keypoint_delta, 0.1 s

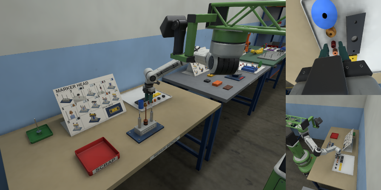R 47 643 1179, 0 100 0, -68 0 73, 33. Base. Camera 1484, 0 45 89, 100 0 0

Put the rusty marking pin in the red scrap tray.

R500463487499501500500501500 B500500500
